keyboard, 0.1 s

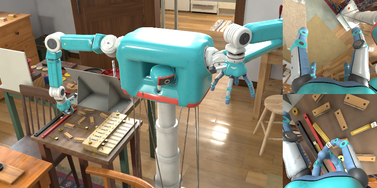R -513 1079 1667, 7 93 36, -18 36 -91, 67, tips 0 -97 106, 11 0 123, 0 -17 79, -11 0 123. L 298 602 1024, 0 100 -1, -90 0 44, 126, tips 0 73 123, 73 0 123, 0 -73 123, -73 0 123. Base. Camera 1162, -3 50 86, 100 6 0

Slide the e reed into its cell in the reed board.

R> d12 r4 s17 i1 q3 x1
